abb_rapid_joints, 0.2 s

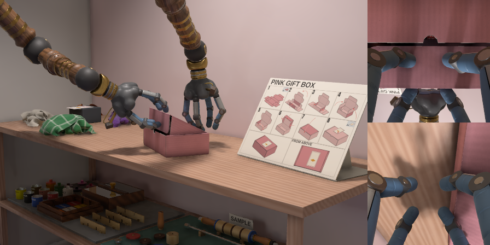R joints 18 82 -125 55 96 -51 -82, 863 -174 82, 15 -3 -99, -55 83 -11, 55, tips 0 -37 179, 37 -1 179, -1 37 178, -38 0 179. L joints 21 48 -110 98 -18 -74 47, 679 -137 130, 86 -19 -48, -18 76 -63, 64, tips 0 42 179, 40 0 178, 0 -41 179, -41 0 179. Torso joints 492. Base. Camera -233 -1665 373, 55 82 -15, 83 -56 0
T_ROB_R: MoveAbsJ [17.5,81.7,-124.7,55.3,95.7,-51.2,-82.5], vmax, fine, tool0;
T_ROB_R: g_MoveTo 55.0;
T_ROB_R: Set_thumb [0.0,-37.4,178.8];
T_ROB_R: Set_index [36.8,-0.7,178.7];
T_ROB_R: Set_middle [-1.1,37.1,178.4];
T_ROB_R: Set_ring [-37.8,0.2,178.7];
T_ROB_L: MoveAbsJ [20.9,47.7,-110.0,98.3,-18.4,-74.2,46.9], vmax, fine, tool0;
T_ROB_L: g_MoveTo 63.7;
T_ROB_L: Set_thumb [0.0,41.8,178.8];
T_ROB_L: Set_index [40.2,-0.2,178.1];
T_ROB_L: Set_middle [-0.1,-41.5,178.9];
T_ROB_L: Set_ring [-41.4,0.0,178.9];
Set_torso [492.0];
Set_base [0.0,0.0,0.0];

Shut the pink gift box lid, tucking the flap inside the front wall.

T_ROB_R: MoveAbsJ [17.6,81.7,-125.0,55.6,95.3,-50.8,-82.1], vmax, fine, tool0;
T_ROB_R: g_MoveTo 56.7;
T_ROB_R: Set_thumb [0.0,-38.2,179.2];
T_ROB_R: Set_index [38.8,1.3,179.7];
T_ROB_R: Set_middle [2.7,39.1,178.6];
T_ROB_R: Set_ring [-37.7,-0.4,178.7];
T_ROB_L: MoveAbsJ [20.7,47.6,-108.9,98.4,-14.7,-74.7,45.1], vmax, fine, tool0;
T_ROB_L: Set_thumb [0.0,42.0,178.3];
T_ROB_L: Set_index [43.0,0.5,180.0];
T_ROB_L: Set_middle [-0.1,-41.6,178.8];
T_ROB_L: Set_ring [-41.3,0.0,178.8];
Set_base [0.0,-0.2,0.0];
